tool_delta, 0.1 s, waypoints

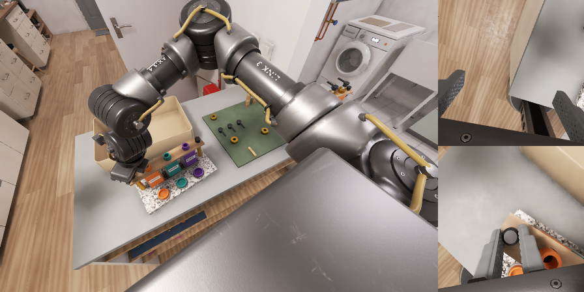R -286 466 238, -41 91 6, 14 0 99, 20. L -561 336 117, 0 100 0, 83 0 56, 110. Base. Head -34 53. Camera 605, 0 80 60, 100 0 0

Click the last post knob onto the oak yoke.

R495500510500499501480 L500500501 B500500500 E503499
